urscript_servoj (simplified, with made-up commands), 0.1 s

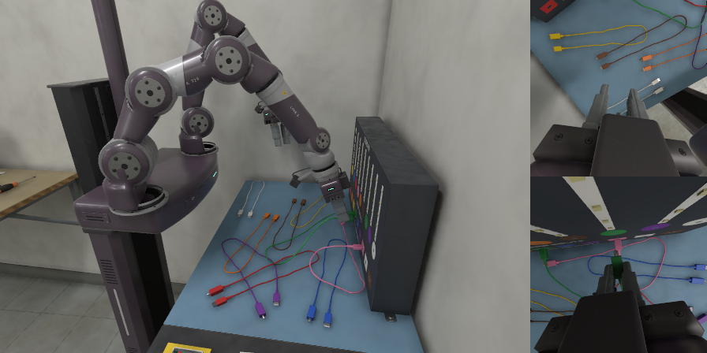R joints -21 28 32 82 -22 19 38, 542 -31 152, 38 2 -92, 6 -100 0, 15. L joints 30 5 6 130 23 36 -90, 340 289 256, 18 -16 -97, -68 -74 -1, 30. Torso joints 732. Base. Camera 464 -731 562, -17 90 -40, 98 17 -3
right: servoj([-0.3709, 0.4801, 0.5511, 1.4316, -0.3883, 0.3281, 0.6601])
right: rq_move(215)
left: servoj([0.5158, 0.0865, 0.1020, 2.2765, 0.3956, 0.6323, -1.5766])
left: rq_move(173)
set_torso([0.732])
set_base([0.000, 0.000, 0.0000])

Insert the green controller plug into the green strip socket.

right: servoj([-0.3724, 0.5027, 0.5693, 1.3815, -0.4462, 0.3354, 0.7652])
right: rq_move(255)
left: servoj([0.5161, 0.0855, 0.1021, 2.2775, 0.3958, 0.6321, -1.5774])
set_base([0.000, 0.000, -0.0005])
